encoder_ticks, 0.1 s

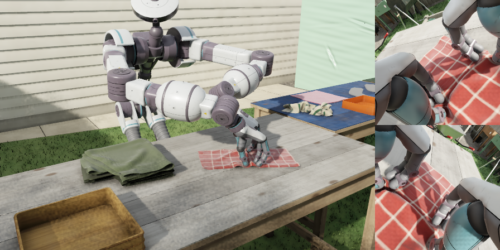R joints 113 21 -90 58 110 -54 -46, 922 7 820, 1 1 -100, 28 96 1, 25, tips 22 36 153, 30 81 154, 6 81 155. L joints 114 30 -95 98 48 -95 110, 801 81 820, -1 0 -100, -76 -65 1, 9, tips 22 -46 152, 30 -74 154, 6 -77 154. Torso joints 366. Base. Camera 1803 -798 1383, -81 48 -33, 52 86 -2
3333,2285,1028,2707,3303,1432,1522,25,22,36,153,30,81,154,6,81,155,3345,2387,970,3164,2590,964,3299,9,22,-46,152,30,-74,154,6,-77,154,366,0,0,2048

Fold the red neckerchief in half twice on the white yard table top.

3332,2282,1026,2700,3302,1430,1519,21,22,40,152,30,79,153,6,78,154,3344,2387,970,3160,2591,966,3297,13,22,-43,153,30,-76,154,6,-77,153,366,0,0,2048
